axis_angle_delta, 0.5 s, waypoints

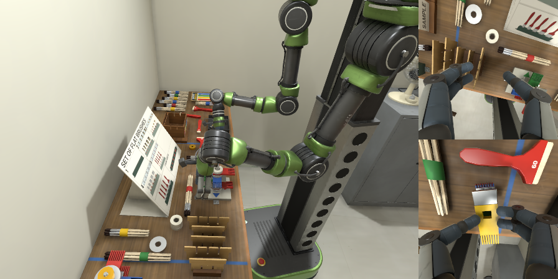R 351 -258 54, 0 0 -100, -2 -100 0, 25, tips 0 -21 129, 12 21 131, -12 21 131. L 532 188 198, 16 4 -99, -5 -100 -4, 53, tips 0 35 145, 12 -34 147, -12 -35 146. Base. Camera 640 737 808, -19 -79 -59, -98 21 4

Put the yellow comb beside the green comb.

right position: 0.0 -0.1 -2.0; rotation: -0.89 -0.30 0.33 0.1; gripper: 2.7; thumb: 0.0 -0.2 0.0; index: 0.0 0.2 0.0; middle: 0.0 0.2 0.0
left position: 0.0 0.0 0.0; rotation: 0.99 0.12 -0.01 0.1; gripper: 5.3; thumb: 0.0 0.0 0.0; index: 0.0 -0.1 0.0; middle: 0.0 0.0 0.0
base: 0.0 0.0 0.0
